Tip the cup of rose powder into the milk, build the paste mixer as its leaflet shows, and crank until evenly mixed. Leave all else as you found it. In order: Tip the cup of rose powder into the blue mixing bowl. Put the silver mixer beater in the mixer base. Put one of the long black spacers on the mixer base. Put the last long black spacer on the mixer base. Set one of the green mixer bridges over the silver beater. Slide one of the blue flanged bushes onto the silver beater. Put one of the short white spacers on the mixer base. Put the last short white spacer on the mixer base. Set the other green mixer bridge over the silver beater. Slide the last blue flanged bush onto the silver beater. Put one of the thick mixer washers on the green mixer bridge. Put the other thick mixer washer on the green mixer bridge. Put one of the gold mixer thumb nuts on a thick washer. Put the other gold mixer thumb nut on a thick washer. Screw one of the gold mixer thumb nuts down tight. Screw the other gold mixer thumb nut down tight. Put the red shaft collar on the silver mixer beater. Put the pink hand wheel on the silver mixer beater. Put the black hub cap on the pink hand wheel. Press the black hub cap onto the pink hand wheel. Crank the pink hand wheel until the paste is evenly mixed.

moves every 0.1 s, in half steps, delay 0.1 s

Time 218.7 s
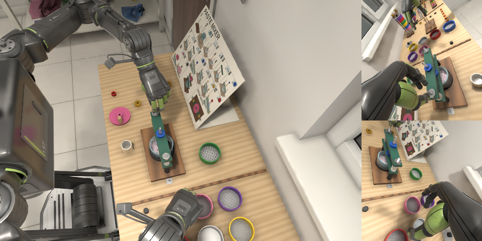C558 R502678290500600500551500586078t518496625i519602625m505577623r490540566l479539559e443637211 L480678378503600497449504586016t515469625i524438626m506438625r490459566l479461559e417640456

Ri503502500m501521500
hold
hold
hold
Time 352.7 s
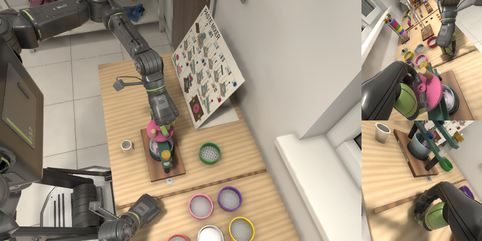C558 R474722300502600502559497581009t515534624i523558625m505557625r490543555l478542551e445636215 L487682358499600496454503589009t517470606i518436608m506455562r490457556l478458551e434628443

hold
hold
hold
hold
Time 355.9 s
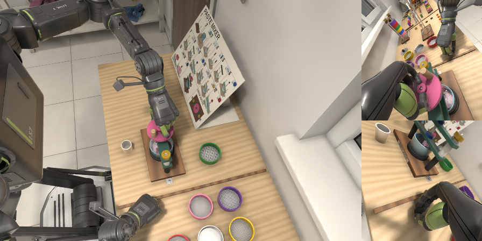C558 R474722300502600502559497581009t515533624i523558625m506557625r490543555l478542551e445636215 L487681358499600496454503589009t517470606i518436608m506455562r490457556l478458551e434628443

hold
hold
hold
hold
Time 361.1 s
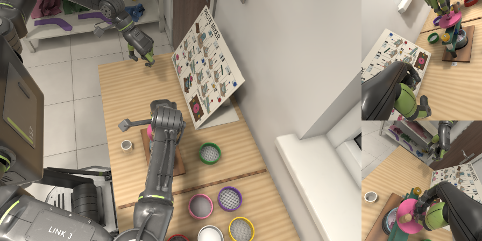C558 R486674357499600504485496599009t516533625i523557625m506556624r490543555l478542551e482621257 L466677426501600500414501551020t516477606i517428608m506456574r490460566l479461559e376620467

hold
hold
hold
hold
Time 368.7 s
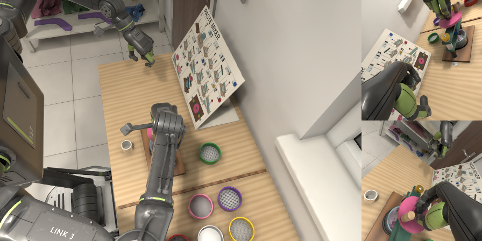C558 R486678357499600504485496599009t515533624i523558625m506557625r490543555l478542551e482624257 L466677426501600500414501551020t516477606i517428608m506456574r490460566l479461559e376620467

Lt502499501i500499501
Lt521489504i499485506m499500512r500501503l500500501
Lt542470499i501464508m498480541r499495528l500500512
Lt546452485i506443495m497430547r495459553l494486536
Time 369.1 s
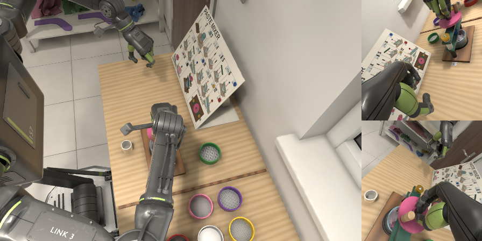C558 R486678357499600504485496599009t515533624i523558625m506557625r490543555l478542551e482624257 L466677426501600500414501551019t539466611i516411616m505455593r490461575l479462563e376620467

Lt527442471i507448483m499398516r493413538l484446540
Lt498446467i509470483m500419488r494404500l480422514
Lt488466477i506488490m501463481r498443482l486435489
Rt501514496i499492497 Lt492487490i503498498m501492493r500482488l497470484
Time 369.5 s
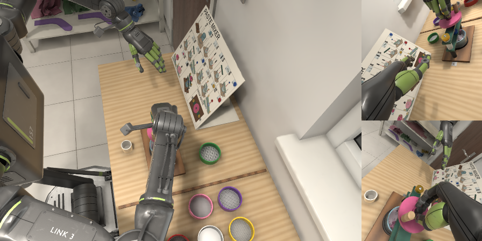C558 R486678357499600504485496599009t515533624i523558625m506557625r490543555l478542551e482624257 L466677426501600500414501551029t563400575i526359599m504353609r483363605l459387595e376620467

Lt498504504i496514513m500515510r500504502l501493493
Lt496520513i490545528m499560517r501536516l502514509
L499498498t485533514i491577525m500594489r505581502l509554513
Lt472542504i496574511m502580455r507586467l516576487
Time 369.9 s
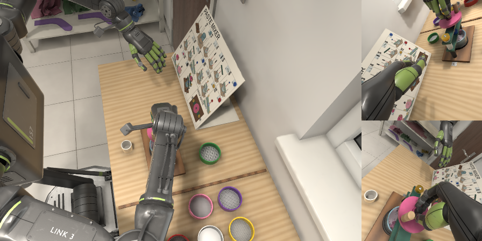C558 R486678357499600504485496599009t515533624i524558625m506557625r490543555l478542551e482624257 L466677426501600500414501551000t553416587i517404626m499418622r485406620l463402601e376620467

Lt470538496i500546499m508539454r505554451l514559462
Lt478526493i501517497m502508476r503517465l512524461
Lt490510496m500501492
Lt496502498i501503499r500501493l501500494
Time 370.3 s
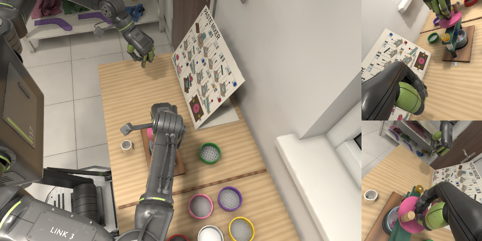C558 R486678357499600504485496599009t515533624i524558625m506557625r490543555l478542551e482624257 L466677426501600500414501551000t524454583i516448626m507457577r490460572l478462564e376620467

Lt498502499i501504499r500500495l500500498
Rt501513496m500495498
Rt500506498i499496499m500498499 Lt499501499l500500499
Rt500499500i500501500m500501500
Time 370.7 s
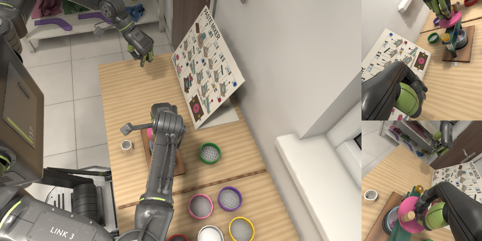C558 R486678357499600504485496599010t515533624i524558625m506557625r490543555l478542551e482624257 L466677426501600500414501551000t521456581i518452625m507457574r490460566l478462560e376620467

Rt500498500i500502500m500503500 Lt500500499
Rt500496500i500504500m500504500
Rt500492500i500510500m500511500r500498502l500499502
Rt500494500r500499504
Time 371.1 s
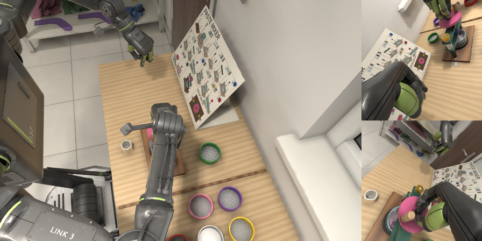C558 R486678357499600504485496599020t515528624i524563625m506563625r490543556l478542551e482624257 L466677426501600500414501551000t521456580i518452625m507457574r490460566l478462560e376620467

Rm500506500r500498507l501498505
Ri500501500l501497504
Rr500500504l501499505
Rr500500502l500499504
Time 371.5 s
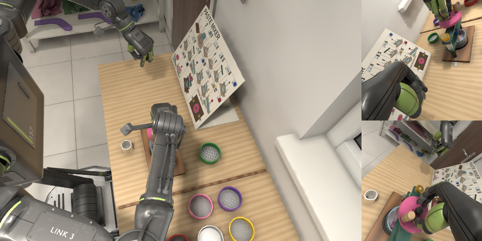C558 R486678357499600504485496599029t515524624i524569625m506569625r490541563l479539557e482624257 L466677426501600500414501551000t521456580i518452625m507457574r490460566l478462560e376620467

Rr500500502l500500502 L501496490
Rl500500501 L506496477499502498500e514494502
R499492498r500500501 L512494456497506497500
R499482498r500499501 L518490432495510497500
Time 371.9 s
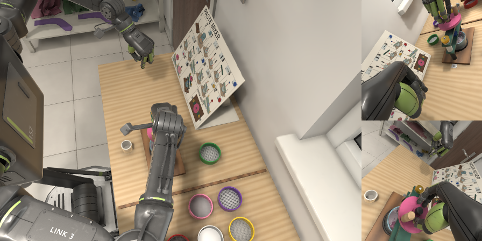C558 R486678357499600504485496599029t515524624i524568625m506569625r490541565l478539559e482624257 L467676423502600499415502552000t521456580i518452625m507457574r490460566l478462560e377619467

R500466492501502498500 L521490413493512494500
R503452482500504500500 L525488405491512494500
R506452460500510500500 L526486401491514494500
R513460437502518501500 L526486401492514492500
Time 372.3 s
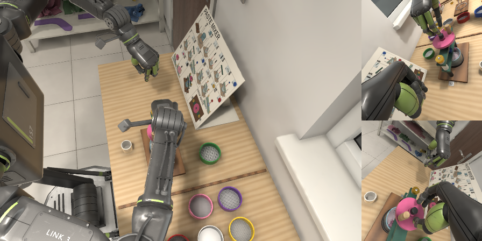C558 R487669353499600504489496599029t515524624i524568625m506569625r490540566l478539559e480619253 L474674401506600492421509560000t521456580i518452625m507457574r490460566l478462560e392621465

R516472417502524501500e465482422 L524486401492512492500e574508480
R519482406500526500500e454484415 L524488401489512493500e575506476
R520488400500528500500e446492415 L526488401489514493500
R520488400500528500500e441498420 L528488404491514494500
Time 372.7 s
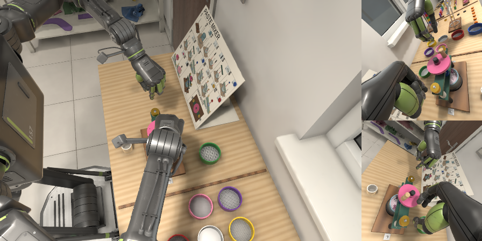C558 R492665333501600506509494599029t515524624i524568625m506569625r490540566l478539559e470616234 L480672379510598485428518567000t521456580i518452625m507457574r490460566l478462560e409623460

R522486402500528500500e437496427 L527486408492512492500
R522486402500528500500 L522488417491512494500
R520488402500530500500 L515492436493510494500
R519488404500530500500 L509494457497506497500
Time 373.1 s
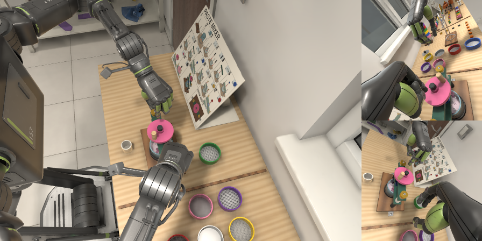C558 R497662311502600506531494595029t515524624i524568625m506569625r490540566l478539559e455616218 L486670361513597478435524572000t521456580i518452625m507457574r490460566l478462560e423626453

R518488410500526500500 L504496478499502498500
R518486418500524500500
R513490437500520500500 L499498504498500499500
R506494460500512500500 L499498504
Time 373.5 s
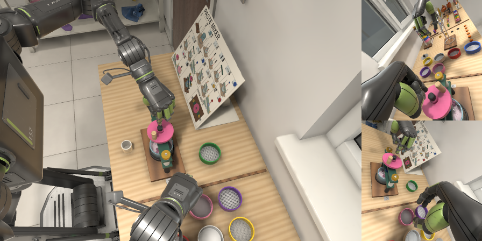C558 R501660292503600506548493587029t515524624i524568625m506569625r490540566l478539559e441616210 L487669358513597477436526573000t521456580i518452625m507457574r490460566l478462560e425627451

R503496480500506500500
R502496494
hold
hold
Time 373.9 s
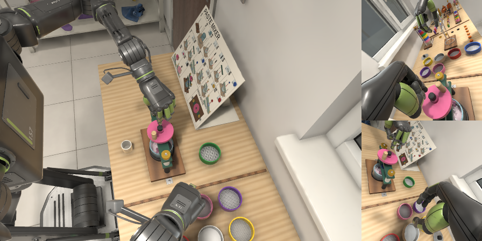C558 R502660289503600506551493586029t515524624i524568625m506569625r490540566l478539559e439616209 L487669358513596477436526573000t521456580i518452625m507457574r490460566l478462560e425627451

hold
R496498501
hold
L497498505
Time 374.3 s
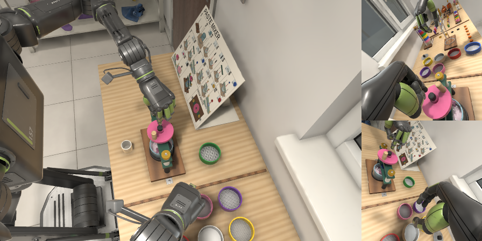C558 R501660289503600506551493586029t515524624i524568625m506569625r490540566l478539559e439616209 L487669358513596477436526573000t521456580i518452625m507457574r490460566l478462560e425627451

hold
hold
hold
hold
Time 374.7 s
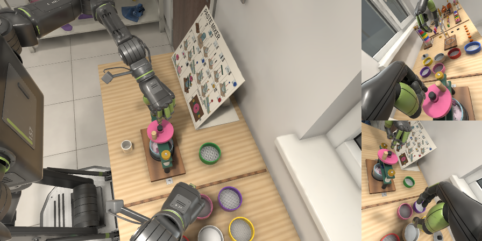C558 R501660289503600506551493586029t515524624i524568625m506569625r490540566l478539559e439616209 L487669358513596477436526573000t521456580i518452625m507457574r490460566l478462560e424627451

hold
hold
hold
hold
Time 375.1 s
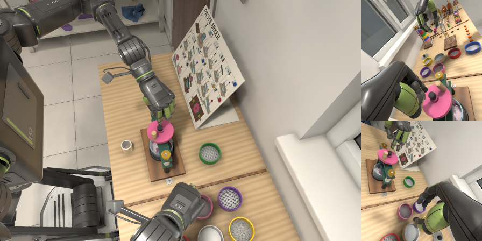C558 R501660289503600506551493586029t515524624i524568625m506569625r490540566l478539559e439616209 L487669358513597477436526573000t521456580i518452625m507457574r490460566l478462560e424627451

hold
hold
hold
hold
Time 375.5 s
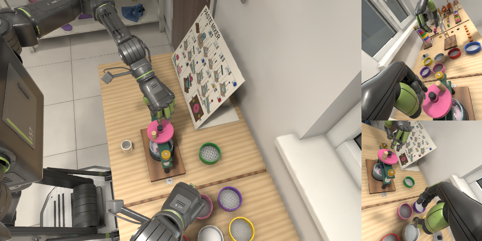C558 R501660289503600506551493586029t515524624i524568625m506569625r490540566l478539559e439616209 L487669358513597477436526573000t521456580i518452625m507457574r490460566l478462560e424627451

hold
hold
hold
hold
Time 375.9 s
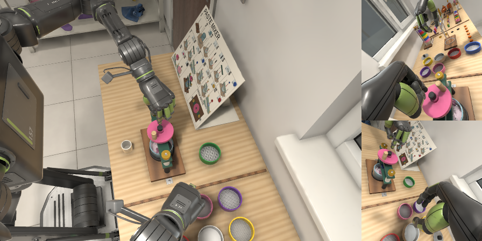C558 R501660289503600506551493586029t515524624i524568625m506569625r490540566l478539559e439616209 L487669358513596477436526573000t521456580i518452625m507457574r490460566l478462560e424627451

hold
hold
hold
hold
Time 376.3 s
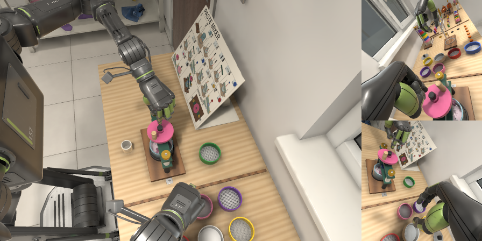C558 R501660289503600506551493586029t515524624i524568625m506569625r490540566l478539559e439616209 L487669358513597477436526573000t521456580i518452625m507457574r490460566l478462560e424627451

hold
hold
hold
L495506503
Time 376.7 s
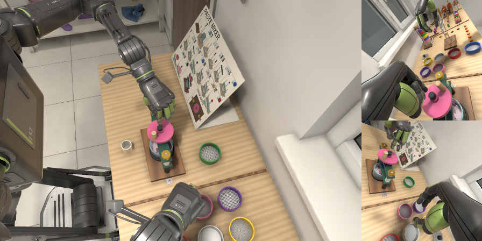C558 R501660289503600506551493586029t515524624i524568625m506569625r490540566l478539559e439616209 L487669358513596477436526573000t521456580i518452625m507457574r490460566l478462560e424627451

L495514503
L495522503
L497526503
L497524503
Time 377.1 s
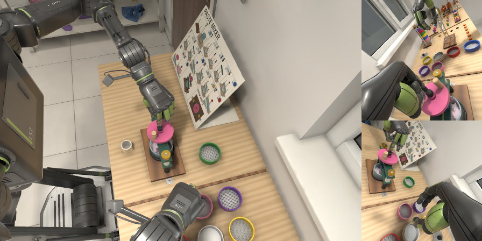C558 R501660289503600506551493586029t515524624i524568625m506569625r490540566l478539559e439616209 L486674359513597477436526573000t521456580i518452625m507457574r490460566l478462560e424629451

L498518501
L495520503
L495522503i499499500
hold
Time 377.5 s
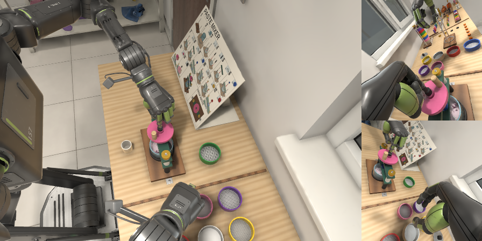C558 R501660289503600506551493586029t515524624i524568625m506569625r490540566l478539559e439616209 L486675358514596476437527572000t521456580i517452624m507457574r490460566l478462560e423631451

hold
R499498502 Li499498501
hold
hold
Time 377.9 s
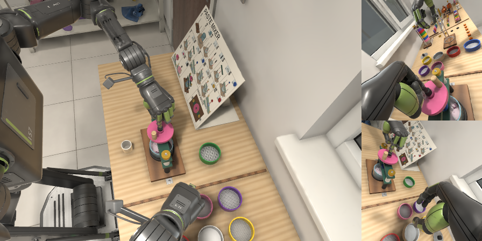C558 R501660289503600506551493586029t515524624i524568625m506569625r490540566l478539559e439616209 L487675358514596476437527572000t521456580i517453624m507457574r490460566l478462560e423631451

L495524503
L497530503
L497538503
L495548505
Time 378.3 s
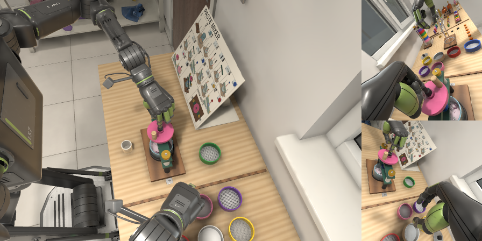C558 R501660290503600506550493586029t515524624i524568625m506569625r490540566l478539559e440616209 L487675358515596475437528572000t521456580i517453624m507457574r490460566l478462560e423631451

L495554505505500505500
L495560505
hold
L506502502500500500500
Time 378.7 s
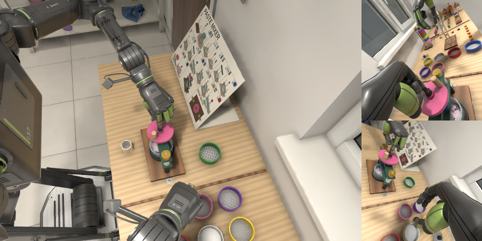C558 R501660290504600506550493586029t515524624i524568625m506569625r490540566l478539559e440616209 L487675358517595474438530572000t521456580i517453624m507457574r490460566l478462560e423632451

Li499497501
hold
L496500499i500501500
Li500499500
